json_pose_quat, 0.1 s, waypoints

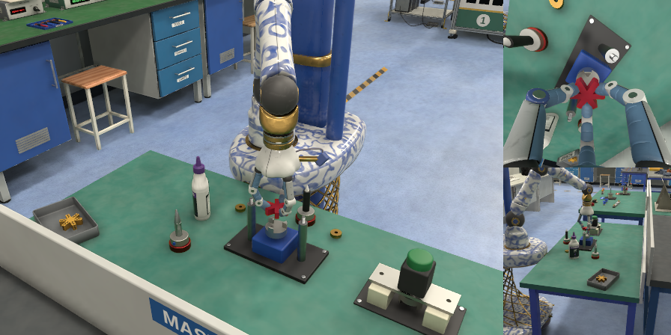R 446 246 129, -1 0 -100, 100 1 -1, 26, tips 0 -21 146, 18 11 146, -18 11 145. Base. Camera 1182 668 715, -72 -48 -50, -55 84 -1
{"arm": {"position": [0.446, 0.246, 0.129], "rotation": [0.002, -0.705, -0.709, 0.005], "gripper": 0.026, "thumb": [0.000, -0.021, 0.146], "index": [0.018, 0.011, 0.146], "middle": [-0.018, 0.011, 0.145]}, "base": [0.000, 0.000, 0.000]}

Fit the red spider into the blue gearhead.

{"arm": {"position": [0.447, 0.246, 0.110], "rotation": [0.001, -0.706, -0.709, 0.000], "gripper": 0.012, "thumb": [0.000, -0.011, 0.142], "index": [0.005, 0.003, 0.140], "middle": [-0.005, 0.004, 0.139]}}
